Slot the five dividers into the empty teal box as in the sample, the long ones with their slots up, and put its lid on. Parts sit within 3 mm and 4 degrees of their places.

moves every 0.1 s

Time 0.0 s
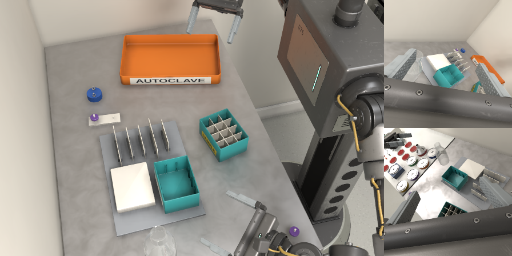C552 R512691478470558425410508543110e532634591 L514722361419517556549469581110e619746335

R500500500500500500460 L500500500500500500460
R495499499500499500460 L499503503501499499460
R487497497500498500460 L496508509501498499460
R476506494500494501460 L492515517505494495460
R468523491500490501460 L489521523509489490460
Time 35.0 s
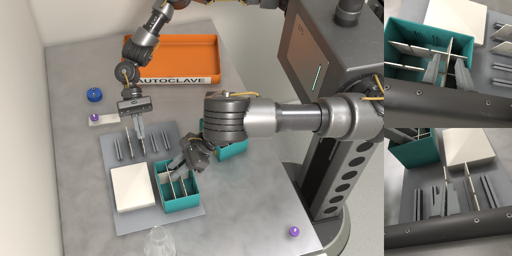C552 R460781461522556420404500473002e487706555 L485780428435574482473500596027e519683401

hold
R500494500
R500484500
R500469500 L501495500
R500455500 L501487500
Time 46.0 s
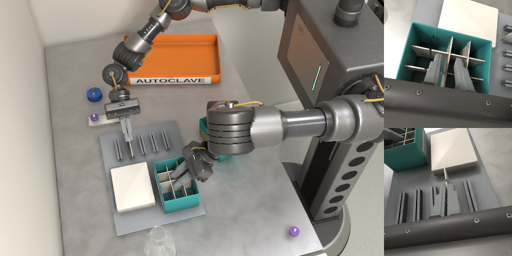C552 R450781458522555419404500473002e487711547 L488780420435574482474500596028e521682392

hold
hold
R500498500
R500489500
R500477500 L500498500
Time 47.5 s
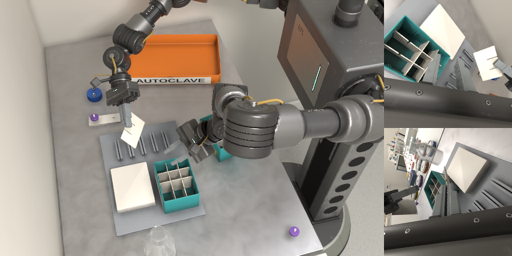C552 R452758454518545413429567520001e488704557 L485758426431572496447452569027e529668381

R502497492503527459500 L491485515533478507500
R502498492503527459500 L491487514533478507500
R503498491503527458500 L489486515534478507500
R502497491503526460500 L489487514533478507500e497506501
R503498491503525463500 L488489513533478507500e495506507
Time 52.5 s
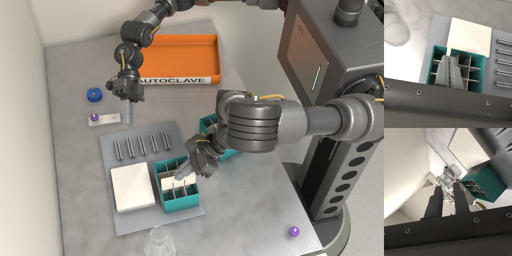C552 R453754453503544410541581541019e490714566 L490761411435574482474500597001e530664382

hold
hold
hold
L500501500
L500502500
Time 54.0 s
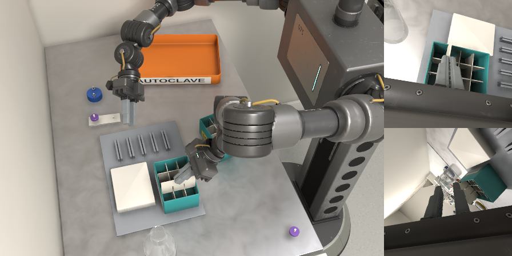C552 R453753453503544410541581541019e490714566 L490766412435574482474500596001e528669382

L500506500
L500505500
L500505500
L500506500
L500506500
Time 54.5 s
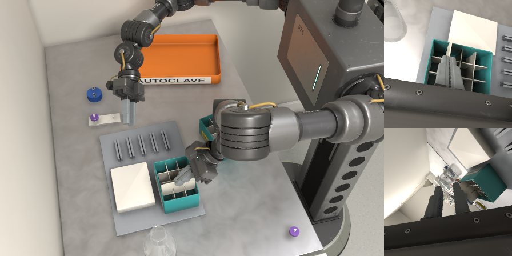C552 R453753453503544410541581541019e490714566 L490769412435574482474500596001e527672382

L500506500
L500505500
L501506500
L501506500
L500506500
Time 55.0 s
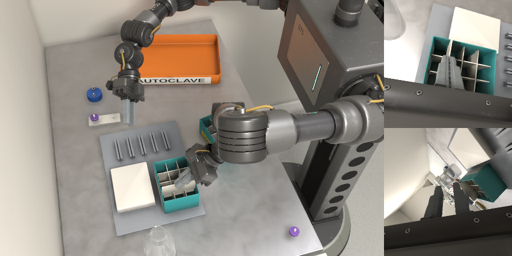C552 R453753453503544410541581541019e490714566 L490772412435574482474500596001e526675382

L500505500
L500505500
L500506500
L500506500
L500506500
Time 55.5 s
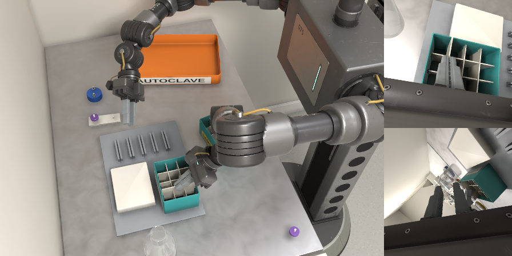C552 R453753453503544410541581541019e490714566 L490775412435574482474500596001e526678382

L500505500
L500505500e500511494
L501505500e501514490
L501506500e500512494
L500506500e499507499
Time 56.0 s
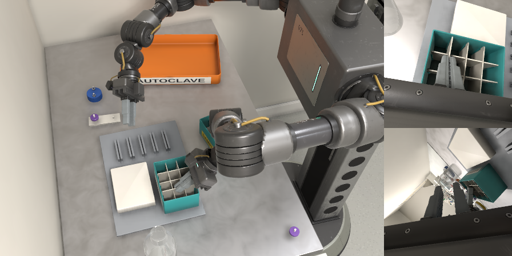C552 R453754453503544410541581541019e490714566 L490778412435574482474500596001e526683380

L500506500
L500505500
L500503500
hold
hold
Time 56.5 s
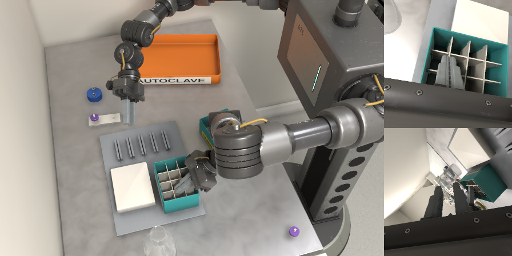C552 R453753453503544410541581541019e490714566 L490780412435574482474500596001e525685380

hold
R500500500500500500537 L500500500500500500527
hold
hold
hold
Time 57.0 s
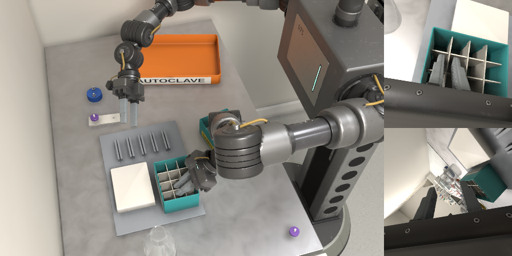C552 R453754453503544410541581541043e490714566 L490780412435574482474500596014e525685380

hold
hold
R500502498500499501500 L500495500
R500505493502498503500 L500485500
R500509487506495507500 L499474500501500500500
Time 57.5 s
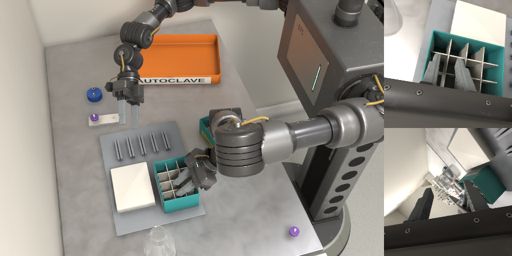C552 R453755451504545411538582543056e490714564 L490776412435574482474500596028e526683380

R500511482510491511500 L497466501502501499500
R499513480514487516500 L488469502505502496500
R499516478518484520500 L474477504511505491500
R498518478520482522500e495463445 L460487503517507487500e529504449
R497519479520482522500 L450496499522510484500e525516455
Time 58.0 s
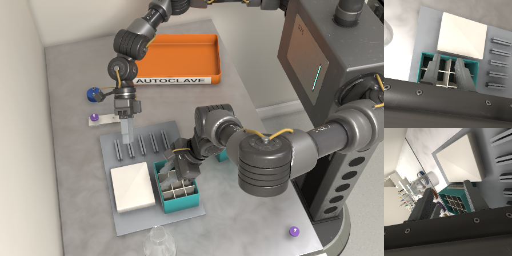C552 R453763441507569428499572569056e487702544 L478765413445584500479487597028e536675365

R497520483519483521500 L447505495524512484500e514525471
R497522487516486518500 L451512489523511485500
R498526492512490513500 L462521488518509488500
R499530496506495506500 L478531492511505493500
R500528499 L490535497505503497500
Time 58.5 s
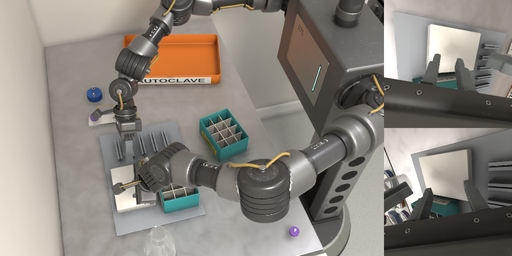C552 R452775436501583444471554579056e489696523 L460774408465588533488461591028e537689359

R500522501 L497530499
R501512501 L500519499
L501509500
hold
L500500500
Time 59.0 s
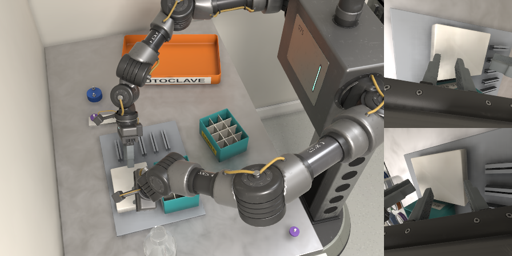C552 R452780436501583444471554579056e489701523 L460781408465588533488461591028e536695360

hold
L500500500500500500528
R500500500 L500501500
L500502500
R500502500 L500503500
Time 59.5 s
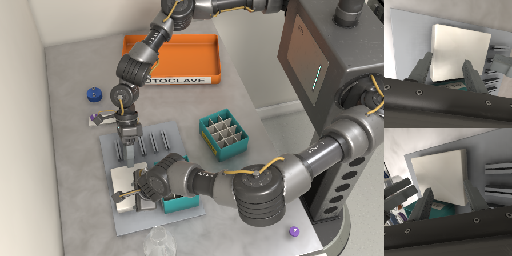C552 R452780436501583444471554579056e489701523 L459781408465588533488461591056e536695360

R500505500 L500504500
R500506500 L500505500
R500506500 L501505500
R500506500 L501505500
R500506500 L500505500
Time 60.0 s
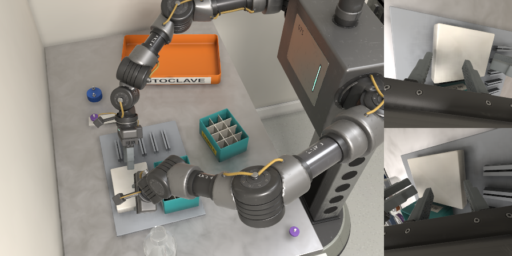C552 R452783436501583444471554579056e489702522 L460784408465588533488461591056e535697360

R500506500 L500506501
R500506500 L500506501
R501505500 L500506501
R501505499 L499505501
R501504497 L499504503
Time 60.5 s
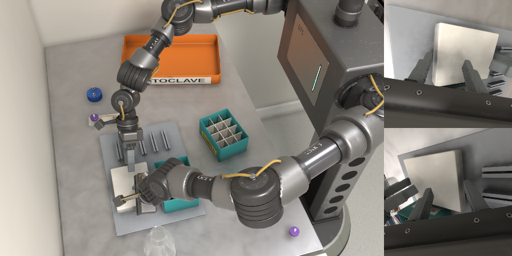C552 R452786436501583444471554579056e489704521 L459787408465588533488461591056e535699361

R501504496 L499503504
R501502495 L500502505
R502501495 L500501505
R501500496 L499500505
R501500497 L499499504
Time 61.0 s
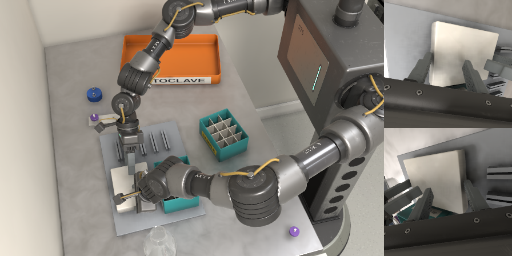C552 R452787434501583444471554579057e490705519 L459788410465588533488461591057e534699362

R501500497
hold
hold
R502493497 L500492504
R502484497 L500484504
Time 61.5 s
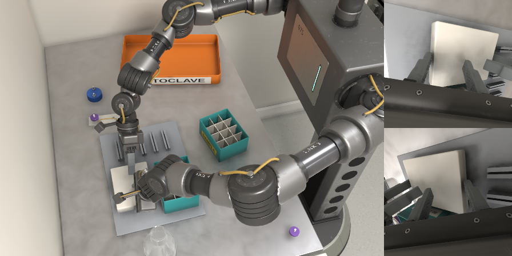C552 R452785434501583445471553580058e490705519 L459786410466588532488462592057e534699362

R501470497 L499470503
R502459497 L500460503e504472497
R502453497 L500454503
R505452497 L503453503
R516458496 L514458503
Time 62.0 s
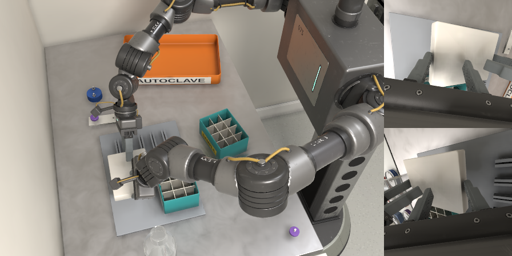C552 R453766434501583445471553580058e489693522 L460767410465588532488462592057e536687361

R530466495 L528466502501500500500
R542477494e499481518 L541477500
R549484494 L547485500
R552493493 L551494500
R550501494498498500500 L549501500502500500500
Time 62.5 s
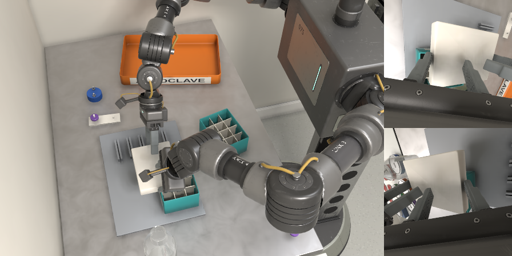C552 R474758433500584445471553580058e489684530 L481759409465588531487462592057e548679349

R544509494 L542509501
R536514495 L533515501
R523515496 L520517502
R511514497 L510515503e503507496
R504509497 L503509503
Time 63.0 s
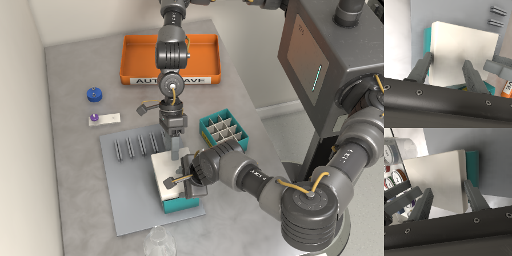C552 R486765432501583445470553579058e488688530 L493766409465588532486462591057e555683342

hold
hold
L500499503
hold
hold
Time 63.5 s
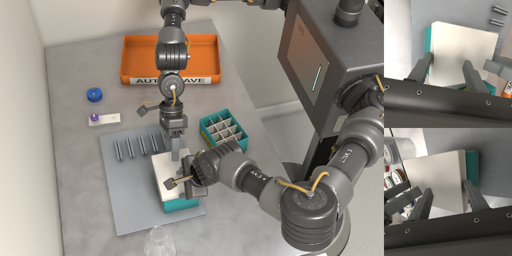C552 R486765432501583445470553579058e488689530 L493766409465588532486462591057e555683342

R502499497499500500500
R502499497500500501500 L500501503502501502500
R503499496501500502500 L501502502503501503500
R503499495501499503500 L502502502503500504500
R504499495501499503500 L501502501503500504500
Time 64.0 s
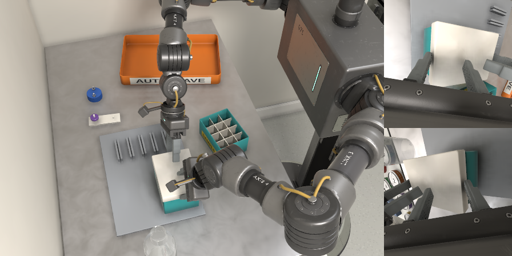C552 R487766432499585447468550581058e488688528 L494767408462586533488460591057e557685341

R503499496500500503500 L501501502503501503500
R503500497500500502500e501497496 L500502503503501503500
R502503497e501499495 L500504503
R501503497 L499504503
R500502498 L498502504
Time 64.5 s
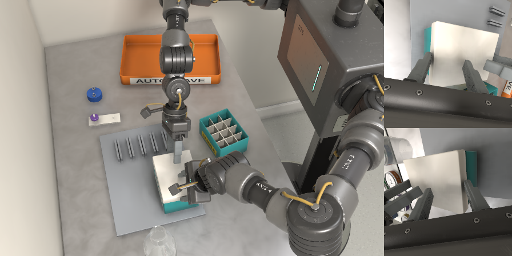C552 R487767432496586448467548582058e489687526 L494769408460585535489458590057e559688339

R498500499 L497499505
R498500499 L496499506
R499500499498500499500 L497499505501501499500
R500502498497500497500 L498500504500501498500
R500503497497499496500 L498500503500500497500
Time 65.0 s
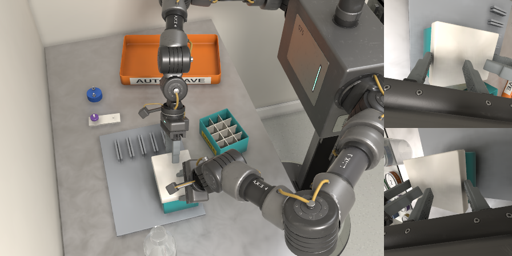C552 R486767432497585448468549581058e489688527 L493770409462586535489458590057e557688340

R500503498497499496500 L499501504500500496500
R501503497497500497500 L499502503500500497500
R501504497497500498500 L500503503
R502504497 L499503503501501500500
R502504497 L499504503
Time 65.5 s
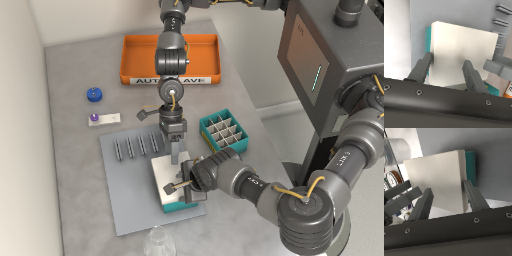C552 R486770432501584446470552580058e488691529 L493771409465588533486460591057e554687342

R502503497 L499504503
R501504497 L500504503
R501504497 L500504503
R502504497 L500504503
R502503497 L500503503
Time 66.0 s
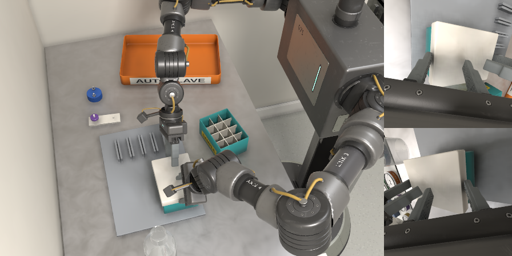C552 R486772432501584446470552580058e488693529 L493774409465588533487460591057e554689342

hold
hold
hold
R500498503 L501500497
R498497511 L503498490
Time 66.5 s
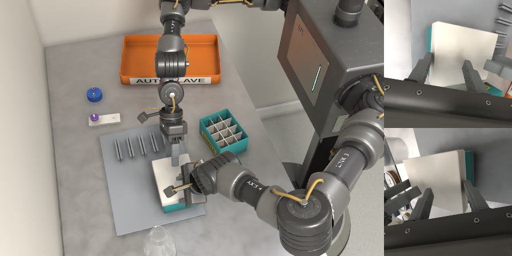C552 R486773433501584445470552580056e488693529 L493774408465587534487460591056e555689342

R498488521 L505489481
R500477526500500500500 L507477477500500500500
R505464523 L506464480e521477490
R509457517501500500500 L504456485
R511458512e506465512 L502457490
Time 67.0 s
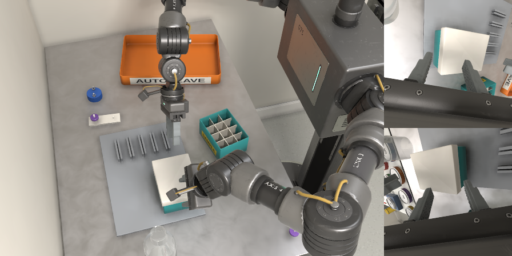C552 R487758444501584446470552580056e488684540 L495759399465587534487459590056e564682336

R509464510e506470510 L502463493
R507474507 L502474495499500499500
R504482505 L501482496
R501492503 L500492498
R500497501
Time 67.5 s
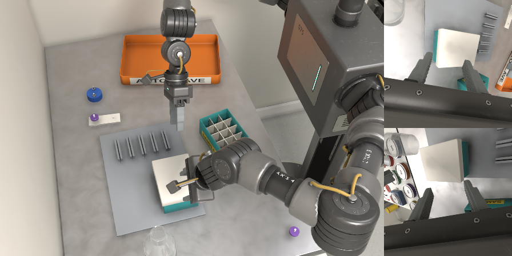C552 R490748447501584446470552580056e490675544 L496749397466588533487460591056e568675336

hold
hold
hold
hold
hold
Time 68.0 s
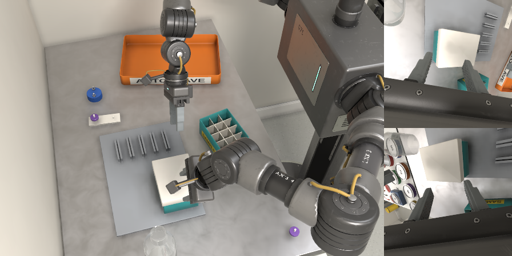C552 R490748446501584446470552580056e490675544 L496749397466588533487460591056e568675336

hold
hold
hold
hold
hold
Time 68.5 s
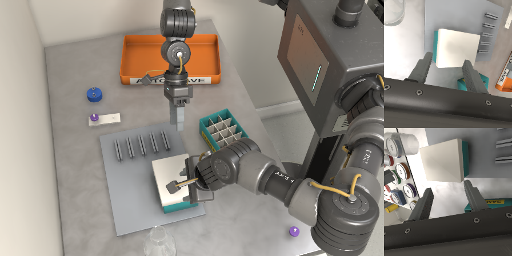C552 R490748446501584446470552580056e490675544 L496749397466588533487460591056e568675336

hold
hold
hold
hold
hold
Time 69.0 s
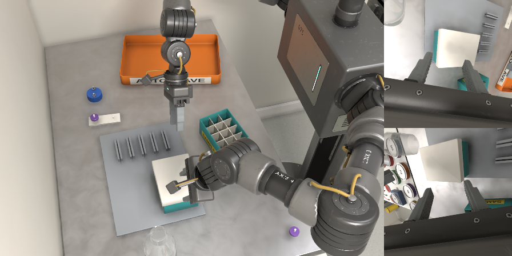C552 R490748446501584446470552580056e490675544 L496749397466588533487460591056e568675336

done
